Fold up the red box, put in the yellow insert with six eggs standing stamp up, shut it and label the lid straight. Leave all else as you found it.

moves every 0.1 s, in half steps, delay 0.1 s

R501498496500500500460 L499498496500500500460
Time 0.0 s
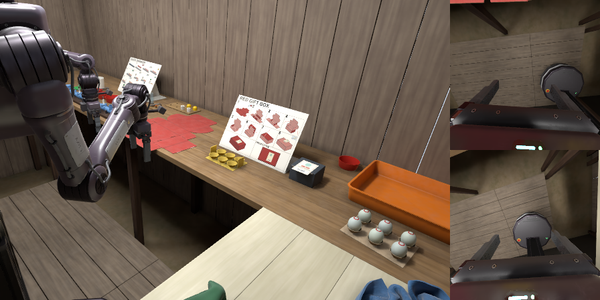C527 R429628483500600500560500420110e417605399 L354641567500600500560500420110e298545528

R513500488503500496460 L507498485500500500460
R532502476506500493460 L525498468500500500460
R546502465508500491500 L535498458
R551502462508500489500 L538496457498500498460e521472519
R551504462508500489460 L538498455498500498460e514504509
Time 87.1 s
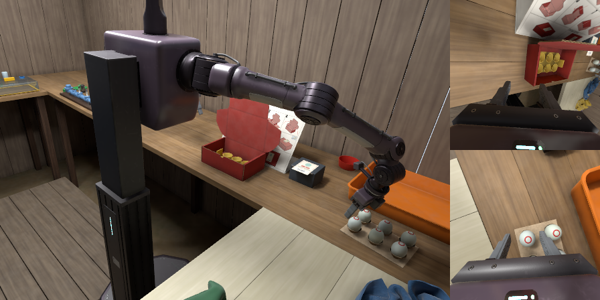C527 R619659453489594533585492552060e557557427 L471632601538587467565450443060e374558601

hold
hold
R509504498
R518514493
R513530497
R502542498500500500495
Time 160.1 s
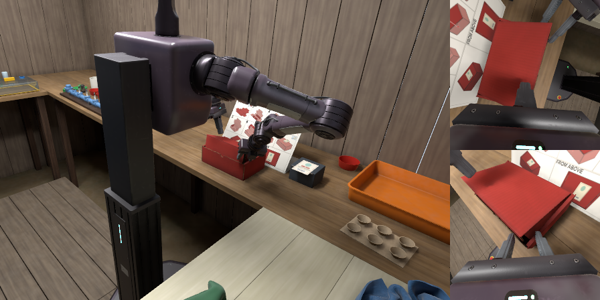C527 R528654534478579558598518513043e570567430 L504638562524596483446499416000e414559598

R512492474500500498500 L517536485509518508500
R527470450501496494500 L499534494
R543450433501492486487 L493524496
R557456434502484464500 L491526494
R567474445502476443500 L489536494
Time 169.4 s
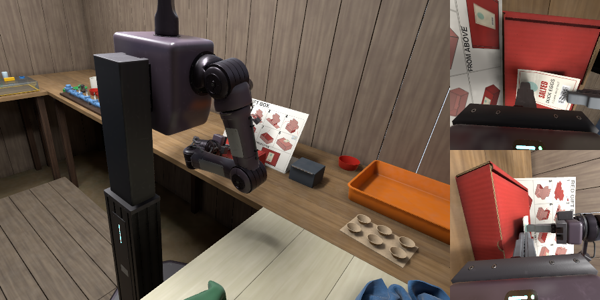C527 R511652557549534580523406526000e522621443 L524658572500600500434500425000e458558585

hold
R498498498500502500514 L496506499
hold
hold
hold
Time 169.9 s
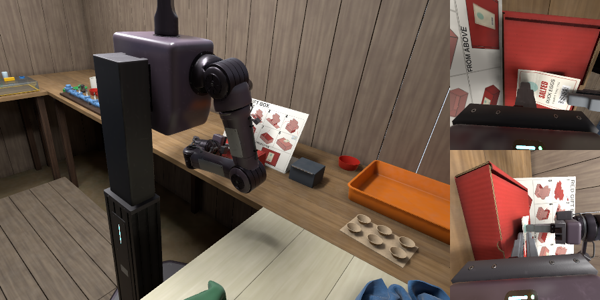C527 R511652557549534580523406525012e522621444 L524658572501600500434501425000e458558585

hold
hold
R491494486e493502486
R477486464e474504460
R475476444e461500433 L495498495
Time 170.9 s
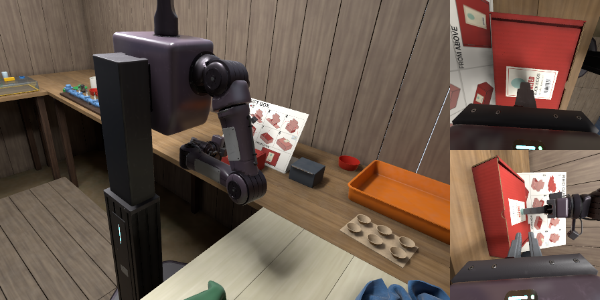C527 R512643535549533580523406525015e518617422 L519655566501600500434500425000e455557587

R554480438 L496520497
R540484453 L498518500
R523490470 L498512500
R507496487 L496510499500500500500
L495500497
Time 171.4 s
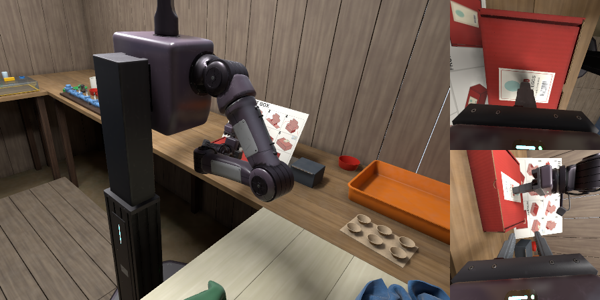C527 R523639522549533580523406525040e532604409 L518658565501600500434501425000e454559587

L489484492
L478476477
L463484462
L463502462
R496498499 L481516482
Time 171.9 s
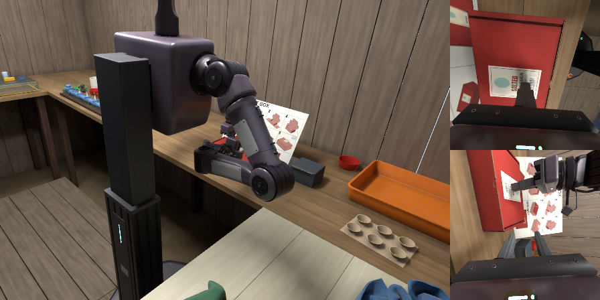C527 R524639522549533580523406525040e532604408 L513655559500600500434500425000e452559589

L495520497e507504495
L500518500
L500510500
hold
L497486505498500498500
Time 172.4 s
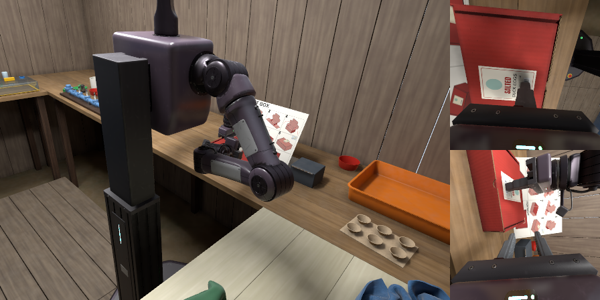C527 R523639522549533580523406525040e532603409 L512658557500600500434500425000e452560589

L493446515493500492500
L485418534490500490540
L472420555488500487540
L465432570488500487540
L465438579490500490540
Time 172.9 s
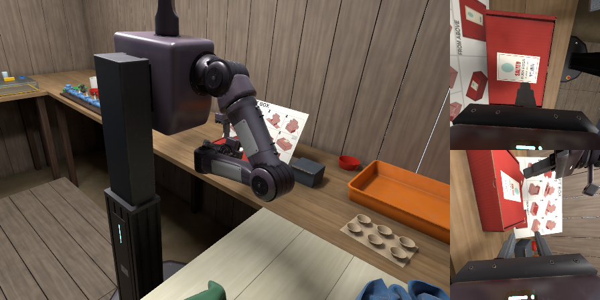C527 R524639522549533580523406525040e532604408 L508642567509599493434500425003e438553595

L471448570492500490540
L479460553493500492500
L485476532495500495500e467486501
L494488511
L498496500
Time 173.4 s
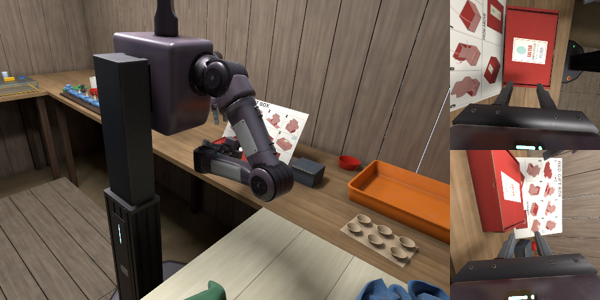C527 R523639522549533580523406525040e532604408 L501632582516598486434501425050e419548599

L500498498
hold
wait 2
R500500498 L500500498
hold
hold
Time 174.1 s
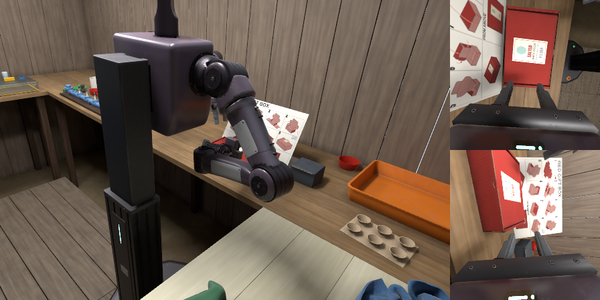C527 R524639522549533580523406525040e532604408 L502632582516598486434501425050e419547599

L498498498
hold
hold
hold
hold
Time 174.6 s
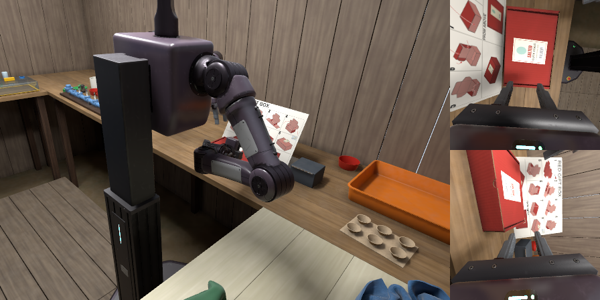C527 R524639522549533580523406525040e532604408 L502632582516598486434501425050e419547599

hold
hold
hold
hold
hold
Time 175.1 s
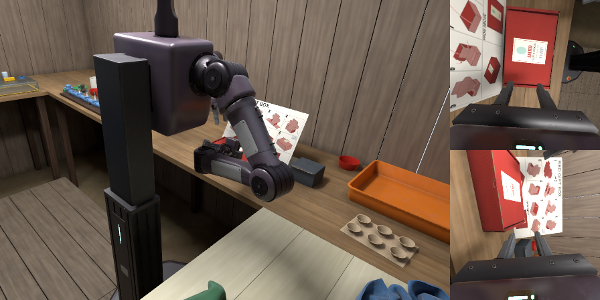C527 R524639522549533580523406525040e533604408 L502632582516598486434501425050e419547599

done
